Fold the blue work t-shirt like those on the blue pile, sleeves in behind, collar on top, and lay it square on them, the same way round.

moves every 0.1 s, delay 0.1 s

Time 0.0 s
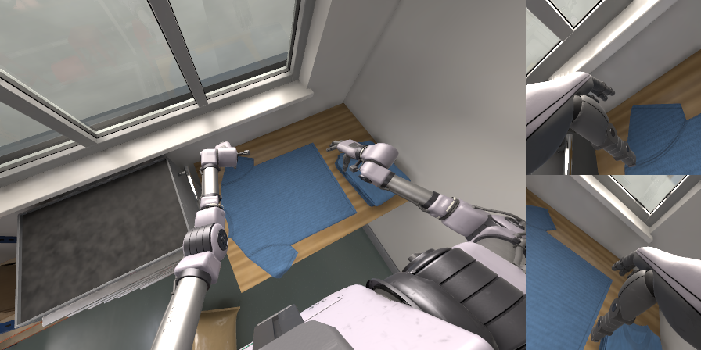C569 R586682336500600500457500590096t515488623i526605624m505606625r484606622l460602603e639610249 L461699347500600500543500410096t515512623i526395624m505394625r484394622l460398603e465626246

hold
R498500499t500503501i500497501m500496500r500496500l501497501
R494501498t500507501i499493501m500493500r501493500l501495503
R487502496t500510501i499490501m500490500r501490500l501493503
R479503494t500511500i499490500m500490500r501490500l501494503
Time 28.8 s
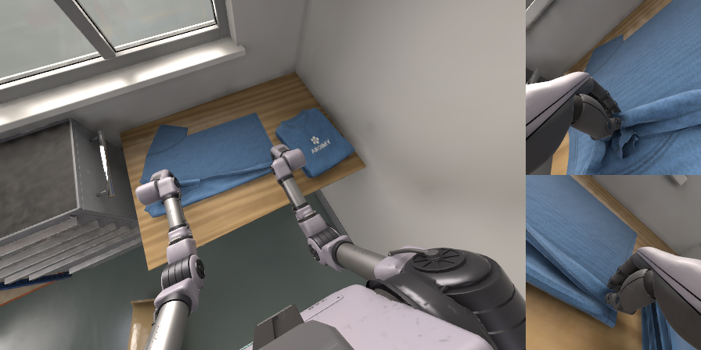C569 R518704344500600500460499592011t515535624i521559626m505561626r488563624l468566611e552653245 L394703314500600500540500408010t515465623i522440626m505439625r488437624l468435611e448642225

R498499504t500486500i501513499m500511499r499507498 L499500505t500514500i501488499m500488500r499492498l498492499
R498499505t500496500i500503500r500502498l499505499 L499499505t500503500i500497500r500497499
R498499505t500501500r500501499 L498499504m500497500
R498499505 L498500504i500501500
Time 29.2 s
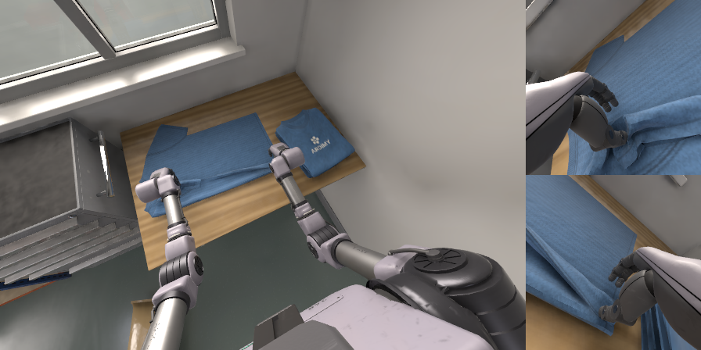C569 R517703346500600501460499592046t515516625i523577626m505576625r487576622l466576610e552653247 L394703316500600500540500408045t515484624i523423626m505424625r487424622l466423610e447640227

R498500505 L498500505
R498500505 L498499505
R498499505 L498499505
R498499504 L498500505
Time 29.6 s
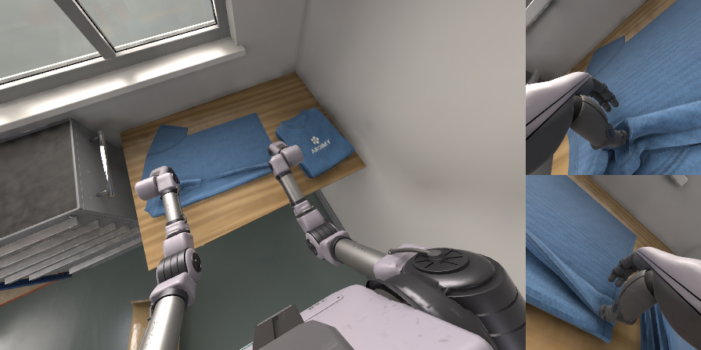C569 R516703348500600501460499592044t515517624i523576626m505576625r487577621l466577609e551652249 L393703318500600500540500408044t515483625i523424625m505424625r487423622l466423610e446638229

R498500504 L497500505
R498500505 L498499504
R498499505 L498499504
hold
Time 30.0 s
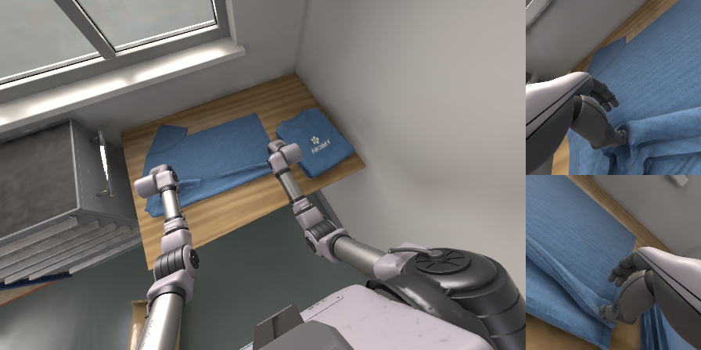C569 R515703350500600501460499592044t515517624i523576626m505576625r487577621l466577609e550652251 L392703320500600500540500408044t515483625i523424625m505424625r487423622l466423610e444636232

hold
hold
hold
hold
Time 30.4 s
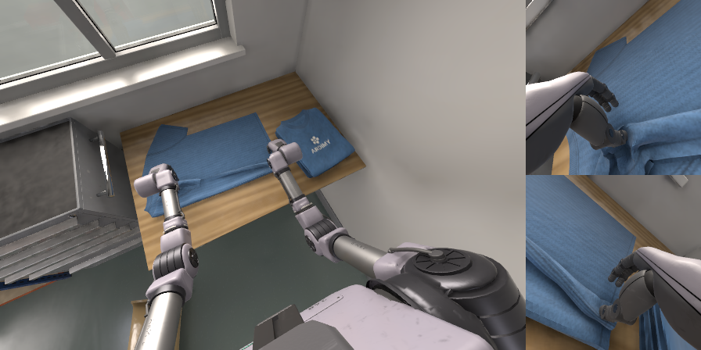C569 R515703351500600501460499592044t515517624i523576626m505576625r487577621l466577609e550651252 L392702320500600500540500408044t515483625i523424625m505424625r487423622l466423610e444636232

B501500500
B510500500
B525499500
B538499500
B541498501
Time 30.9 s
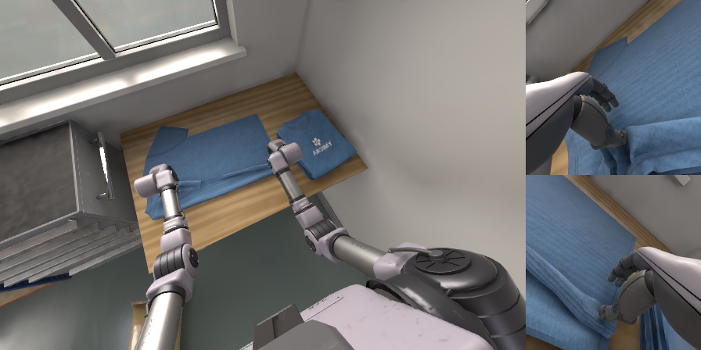C569 R515703350500600500460499592044t515517624i523576626m505576625r487577621l466577609e550651250 L392703320500600500540500408044t515483625i523424625m505424625r487423622l466423610e445636231

B534499501
L501502497499500499500 B518499500
hold
hold
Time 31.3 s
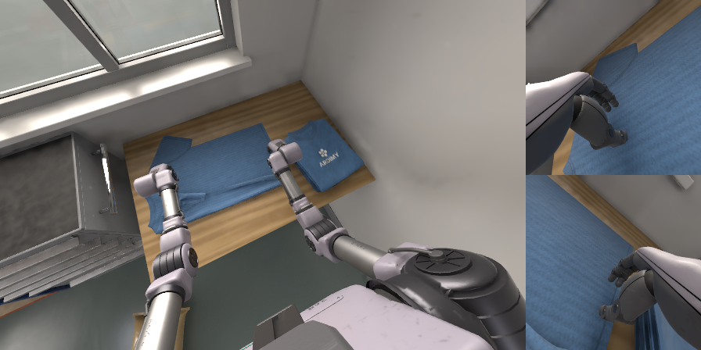C568 R515703351500600501460499592044t515517624i523576626m505576625r487577621l466577609e550651251 L391702321500600500540500408044t515483625i523424625m505424625r487423622l466423610e444636232

hold
hold
hold
hold
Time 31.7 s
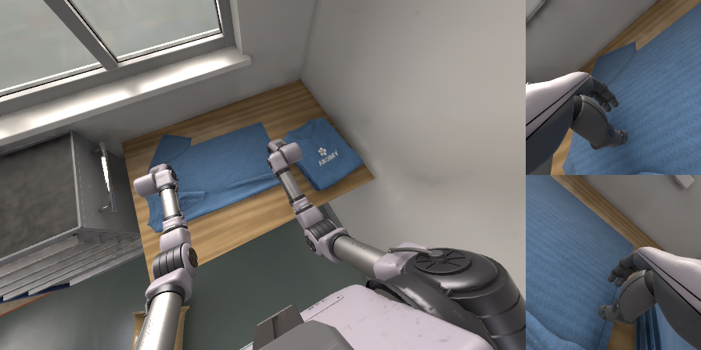C568 R515703351500600501460499592044t515517624i523576626m505576625r487577621l466577609e550651252 L392702321500600500540500408044t515483625i523424625m505424625r487423622l466423610e444635233

hold
B505500500
B516499500
B529498500
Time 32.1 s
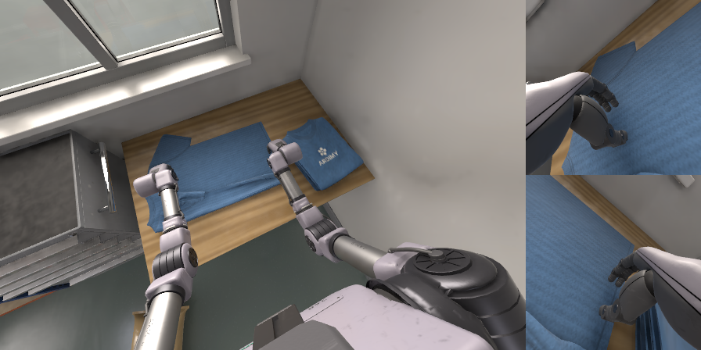C569 R515703350500600500460500592044t515517624i523576626m505576625r487577621l466577609e550651251 L392703320501600500540499408044t515483625i523424625m505424625r487423622l466423610e444635232

B542497500
B552497500
B559496500
B562496500
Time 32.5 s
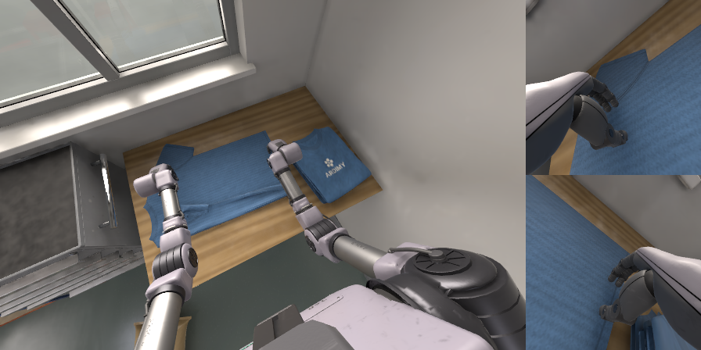C569 R515703350500600501460499592044t515517624i523576626m505576625r487577621l466577609e551651249 L392703320500600500540500408044t515483625i523424625m505424625r487423622l466423610e445636230

B563496499
B559496499
B556496500
B548497500
